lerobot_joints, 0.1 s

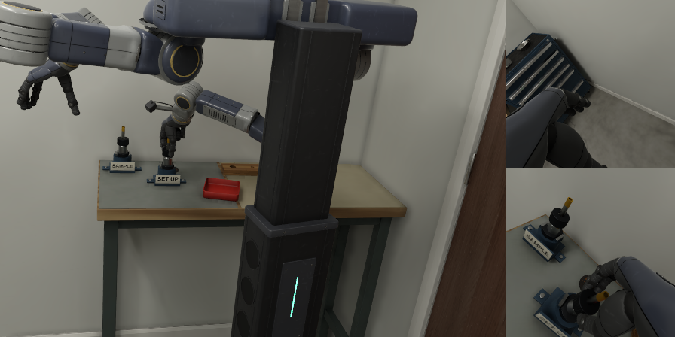R joints -14 35 -32 70 -9 -74 48, 557 37 106, 0 0 -100, 100 -5 0, 27, tips 14 26 124, 24 69 125, 6 68 125, -10 41 57, -21 41 51. L joints 103 99 -89 130 61 -71 87, 359 400 314, 11 -9 -99, -65 -76 0, 96, tips 15 12 123, 21 -106 124, 4 -106 125, -13 -107 122, -28 -104 102. Torso joints 699. Base. Camera -956 568 704, 81 -45 -37, -44 -89 11
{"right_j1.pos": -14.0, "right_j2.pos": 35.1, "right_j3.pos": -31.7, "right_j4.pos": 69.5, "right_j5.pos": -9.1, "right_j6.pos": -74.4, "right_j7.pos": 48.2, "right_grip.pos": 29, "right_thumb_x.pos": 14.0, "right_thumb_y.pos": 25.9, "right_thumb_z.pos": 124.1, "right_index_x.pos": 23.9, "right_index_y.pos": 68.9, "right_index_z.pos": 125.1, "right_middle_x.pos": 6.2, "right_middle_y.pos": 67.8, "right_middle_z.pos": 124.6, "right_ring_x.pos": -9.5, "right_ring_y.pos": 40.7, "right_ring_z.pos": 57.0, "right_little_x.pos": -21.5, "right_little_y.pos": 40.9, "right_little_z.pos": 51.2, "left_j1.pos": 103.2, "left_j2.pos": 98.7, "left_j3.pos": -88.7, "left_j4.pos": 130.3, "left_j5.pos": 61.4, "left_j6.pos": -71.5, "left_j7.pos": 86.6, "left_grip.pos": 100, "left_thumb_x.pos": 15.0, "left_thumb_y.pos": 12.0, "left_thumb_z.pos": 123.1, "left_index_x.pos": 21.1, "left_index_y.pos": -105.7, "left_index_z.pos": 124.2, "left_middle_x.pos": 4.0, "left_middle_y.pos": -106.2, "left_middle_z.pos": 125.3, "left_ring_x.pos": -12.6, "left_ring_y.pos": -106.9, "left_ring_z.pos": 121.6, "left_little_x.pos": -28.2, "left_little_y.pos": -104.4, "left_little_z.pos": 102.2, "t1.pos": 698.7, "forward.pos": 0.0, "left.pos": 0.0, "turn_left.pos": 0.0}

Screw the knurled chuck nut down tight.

{"right_j1.pos": -23.6, "right_j2.pos": 41.5, "right_j3.pos": -27.5, "right_j4.pos": 58.6, "right_j5.pos": -17.6, "right_j6.pos": -86.5, "right_j7.pos": 74.7, "right_grip.pos": 13, "right_thumb_x.pos": 20.1, "right_thumb_y.pos": 57.8, "right_thumb_z.pos": 112.2, "right_index_x.pos": 21.9, "right_index_y.pos": 52.5, "right_index_z.pos": 120.2, "right_middle_x.pos": 5.4, "right_middle_y.pos": 53.7, "right_middle_z.pos": 119.2, "right_ring_x.pos": -10.1, "right_ring_y.pos": 41.3, "right_ring_z.pos": 56.4, "right_little_x.pos": -21.3, "right_little_y.pos": 41.5, "right_little_z.pos": 50.7, "left_j1.pos": 103.0, "left_j2.pos": 98.7, "left_j3.pos": -88.7, "left_j4.pos": 130.2, "left_j5.pos": 61.3, "left_j6.pos": -71.5, "left_j7.pos": 86.6, "left_grip.pos": 100, "left_thumb_x.pos": 15.0, "left_thumb_y.pos": 12.0, "left_thumb_z.pos": 123.1, "left_index_x.pos": 21.1, "left_index_y.pos": -105.7, "left_index_z.pos": 124.2, "left_middle_x.pos": 4.0, "left_middle_y.pos": -106.2, "left_middle_z.pos": 125.3, "left_ring_x.pos": -12.6, "left_ring_y.pos": -106.9, "left_ring_z.pos": 121.6, "left_little_x.pos": -28.2, "left_little_y.pos": -104.4, "left_little_z.pos": 102.2, "t1.pos": 698.7, "forward.pos": 0.2, "left.pos": 0.0, "turn_left.pos": 0.0}
